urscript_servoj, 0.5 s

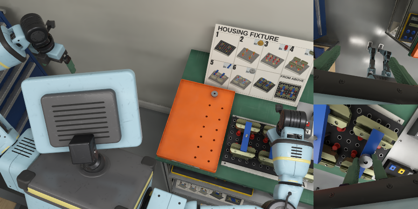R joints 116 76 -79 86 89 -99 150, 483 -544 107, 0 0 -100, 64 -77 0, 28. L joints 7 134 51 99 135 -100 41, 414 293 361, 0 0 -100, 0 -100 0, 110. Torso joints 386. Base. Camera -37 -343 1294, 40 22 -89, 35 -93 -8
servoj([2.0273, 1.3213, -1.3754, 1.4993, 1.5479, -1.7265, 2.6174]) # right
rq_move(190) # right
servoj([0.1283, 2.3456, 0.8877, 1.7303, 2.3486, -1.7535, 0.7225]) # left
rq_move(0) # left
set_torso([0.386])
set_base([0.000, 0.000, 0.0000])

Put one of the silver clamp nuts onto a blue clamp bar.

servoj([2.0269, 1.3212, -1.3744, 1.4981, 1.5487, -1.7272, 2.6163]) # right
rq_move(166) # right
set_base([0.000, 0.000, -0.0001])
